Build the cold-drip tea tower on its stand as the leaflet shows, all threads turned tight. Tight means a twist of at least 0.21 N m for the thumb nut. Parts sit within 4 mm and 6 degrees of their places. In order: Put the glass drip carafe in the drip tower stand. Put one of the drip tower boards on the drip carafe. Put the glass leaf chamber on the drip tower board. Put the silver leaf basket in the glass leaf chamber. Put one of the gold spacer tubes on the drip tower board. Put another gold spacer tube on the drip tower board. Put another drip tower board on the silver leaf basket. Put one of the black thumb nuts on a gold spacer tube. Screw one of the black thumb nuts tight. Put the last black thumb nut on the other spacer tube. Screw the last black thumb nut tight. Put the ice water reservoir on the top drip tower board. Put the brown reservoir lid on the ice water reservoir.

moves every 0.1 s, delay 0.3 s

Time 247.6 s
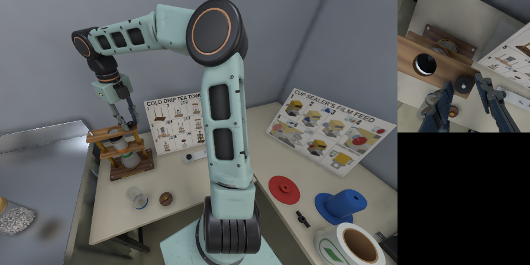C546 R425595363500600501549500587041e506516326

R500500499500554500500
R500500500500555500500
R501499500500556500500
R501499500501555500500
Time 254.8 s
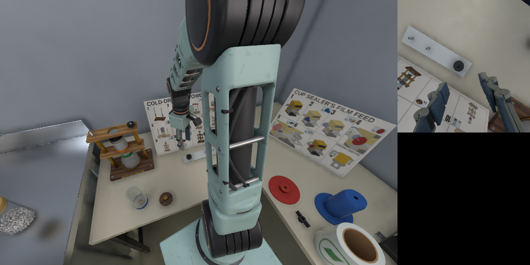C546 R479629366500600500470500404056e506504302

R500520500501474500500
R500511500501486500500
hold
hold
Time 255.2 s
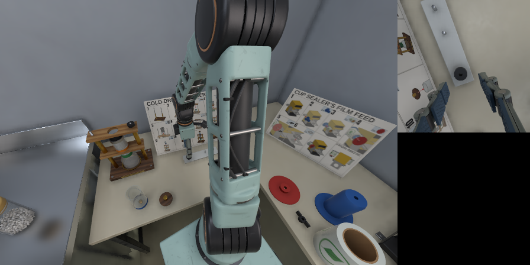C546 R482643366500600500531499405056e509508312

hold
R500507501
R500515503
R500520504
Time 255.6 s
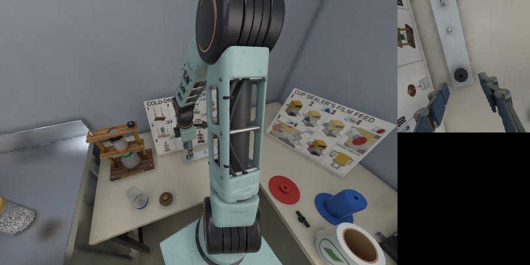C546 R482644366500600500538500408056e509508314

R501521503
R501519501
R500514500
R500509500
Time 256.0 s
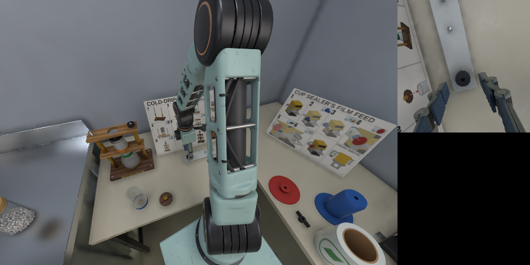C546 R482651367501600500538500408056e508511318

R500506500
hold
hold
hold
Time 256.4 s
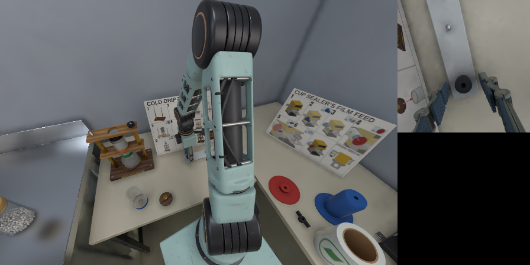C546 R482657367501600500538500408056e507514323

R500500500500500500461
hold
hold
hold
hold
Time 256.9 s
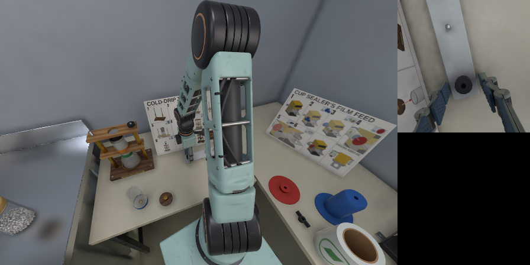C546 R482657367501600500538500408051e507514324

hold
R500494500500499500500
R500484500500496500500
R499473499500493500500
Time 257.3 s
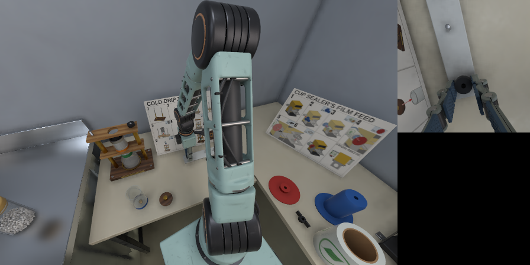C546 R482657367501600500538500408028e507514324

R498465499499490500500
R491462496499485500500
R480465491499480500500
R471469487500476500500
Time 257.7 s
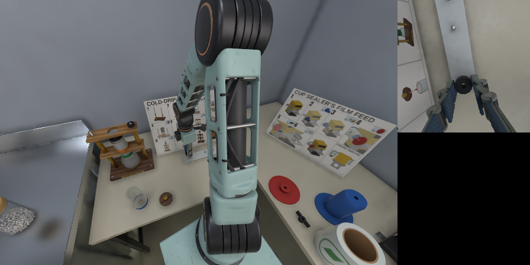C546 R481648367501600501545500411028e509511319

R465474484500474500500
R462477483499473500500
R462478483499473500500
R462478483499473501500
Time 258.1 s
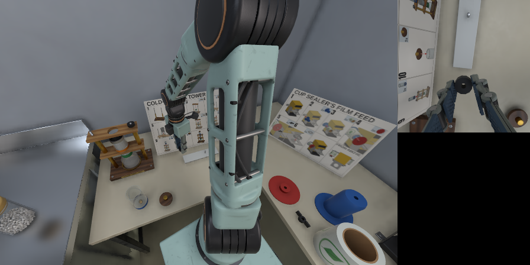C546 R472633363500600501571500429028e509506308

R463478483499474501500
R461478483500473500500
R461478483500473500500
R462478483499473500500
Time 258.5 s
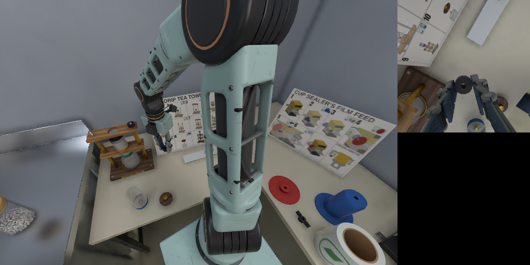C546 R455624355500600500593500463028e507504303

R463478483499473501500
R462478483499474501500
R462478483499474500500
R462478483500473500500
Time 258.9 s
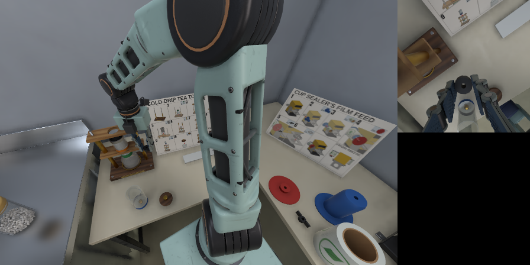C546 R438613347501600500600499505028e504504302

R462478483500473500500
R462478484500474500500
R463479488499474501500
R466480495499473501500
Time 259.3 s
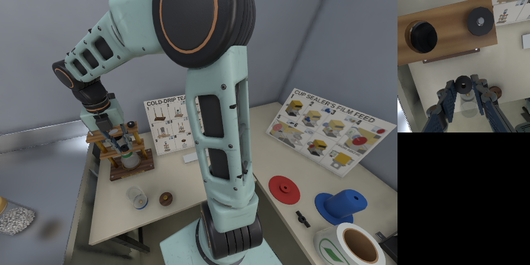C546 R422603338501600500590499544028e499506305

R468481504500473500500
R472483516500474500500
R476485527500474501500
R482488531500478501500e483522525
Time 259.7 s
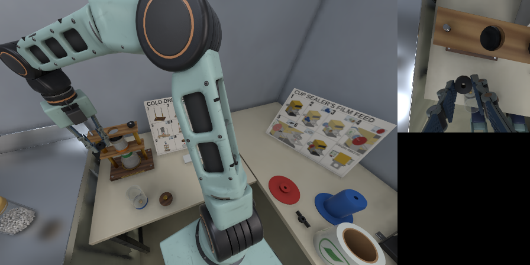C546 R406594334500600500565500576028e492510311

R487493525500484500500e489526531
R493496517500491500500e495523528
R498498509e500512514
Re501503504
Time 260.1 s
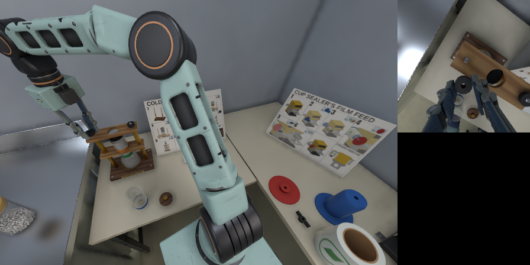C546 R397588345500600500534500594028e483519322

R500500500501500500500
hold
hold
R494502503
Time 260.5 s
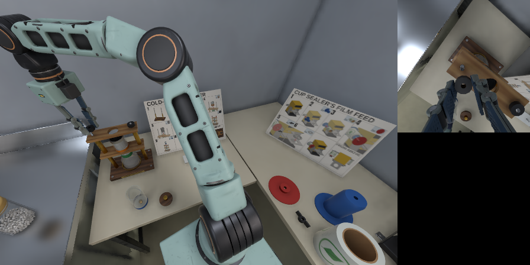C546 R395587348500600500529500596028e481525329

R488504505e488512505
R488507506
R492507505
R496503502
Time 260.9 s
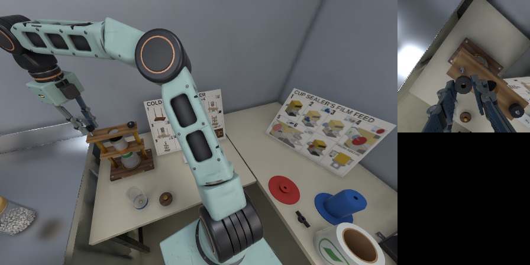C546 R394588349500600500529500596028e480526329

hold
R500500500
hold
hold
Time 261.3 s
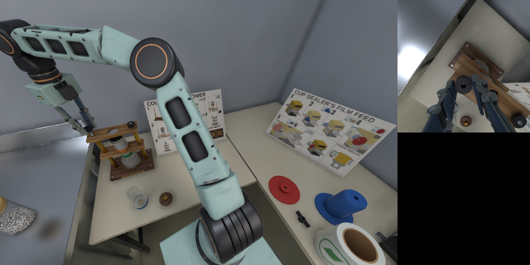C546 R391590350500600500529500596028e476530331

R500502500
R500504500
R500505500
R500505500
R500505500
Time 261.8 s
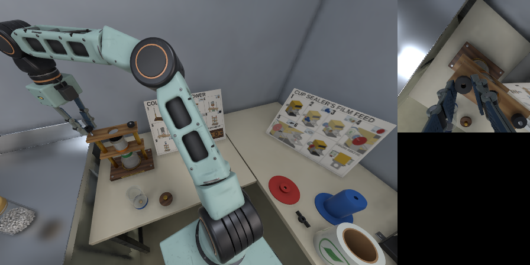C546 R391590350500600500529500596028e476530331

R500505500
R500505500
R500505500
R500505500
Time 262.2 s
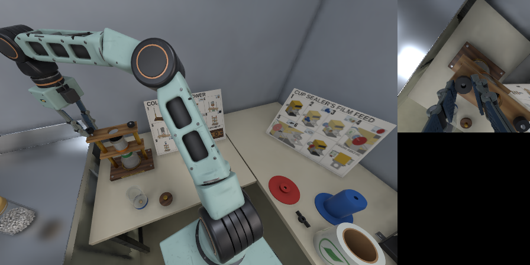C546 R391593350500600500529500596028e477530331

R499504500
R500500500
hold
hold
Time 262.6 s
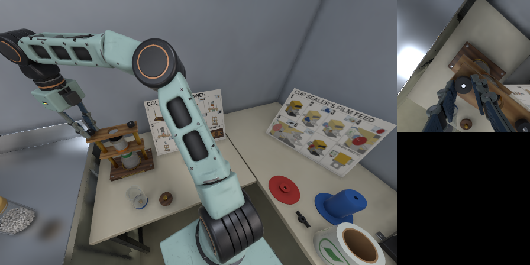C546 R391594350500600500529500596028e477530332

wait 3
R499500501500522500500
R499500501500544500500
R500500501501551500500
R500500501501552500500
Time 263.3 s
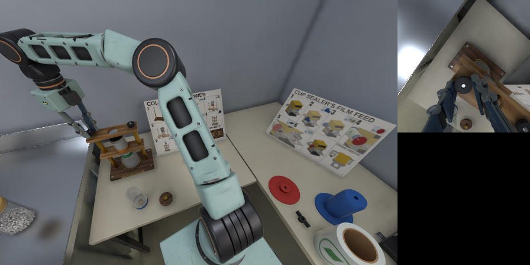C546 R391594350500600500529500596028e477530332

R500500501501552500500
R500500501501552500500
R501500502501553500500
R501500502501552500500
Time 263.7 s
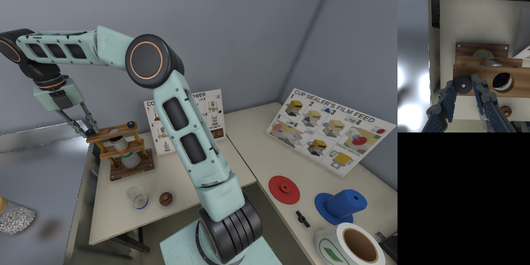C546 R391594350500600499585500553028e476527328

R501500502501552500500e498495493
R501500502502552499500
R502500502502553499500
R502500502501553500500
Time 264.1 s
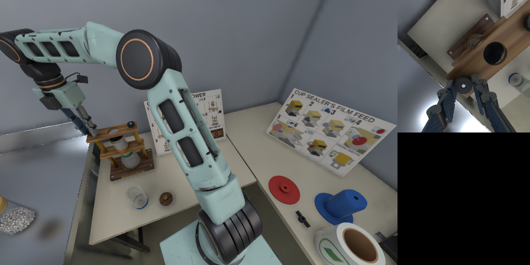C546 R390594350500600499597500477028e475524324

R502500502501552500500
R502500501501552499500
R503500501501552499500
R503500501501553499500
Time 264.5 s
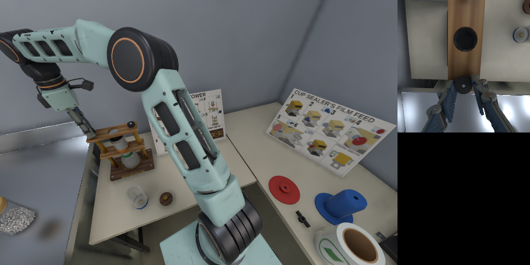C546 R390594350500600499552500415028e474523320

R503500501501553499500
R503500501501552499500
R503500500501551499500
R503500500501553499500e496499495
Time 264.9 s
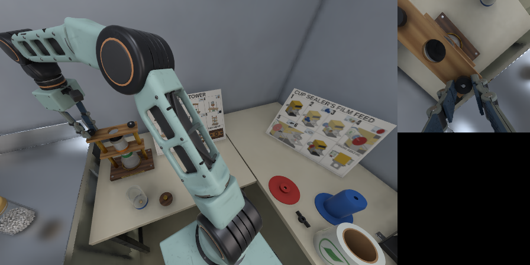C546 R390594350499600499476499403028e472521316

R502500500500552498500
R502500500500552499500
R502500500501552499500
R502500500501552499500
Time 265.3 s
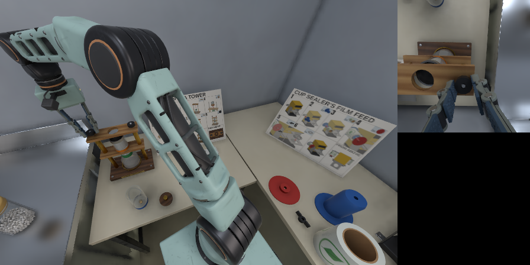C546 R390594351499600500414499449028e471520312

R502500500500552499500
R501500500500552499500
R501500500500552499500
R501500500500552499500
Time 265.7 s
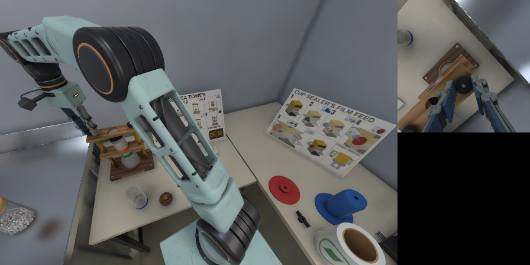C546 R390594351499600500403499525028e469519309

R501500500500552499500
R501500500500551499500
R501500501500552499500
R501500501500550499500
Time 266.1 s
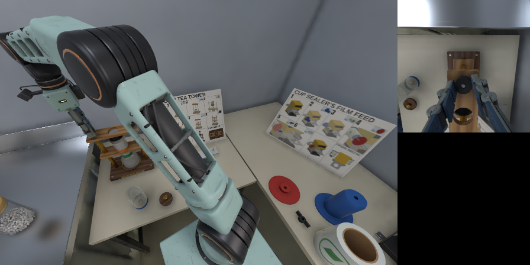C546 R391594351499600500450500587028e467519306

R501500501500537500500
R501500501500524500500
R501501502500517499500e491503490
R501501502500515499500e481506478
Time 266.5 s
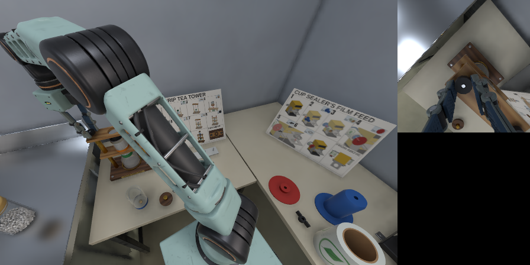C546 R391594350500600500524500597028e465519302

R502501502500516499500e475510471
R502501503500516499500e473514470
R501500503501512500500e477514476
R501500503502506500500
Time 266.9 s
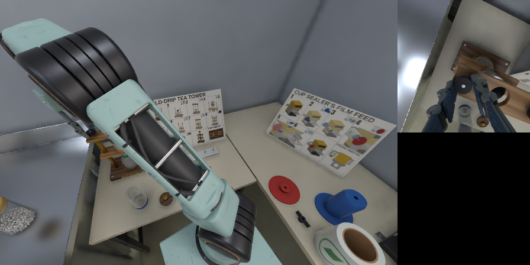C546 R391594350500600499553501585028e460520297

hold
hold
R500500501500500500500
hold
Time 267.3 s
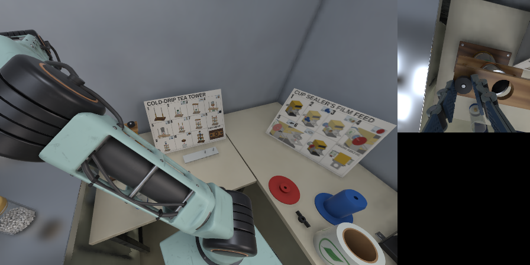C546 R391594350500600499567501575028e452525288

hold
hold
R500500500500500500500
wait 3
R501500501500497500512
R501500502501491499500
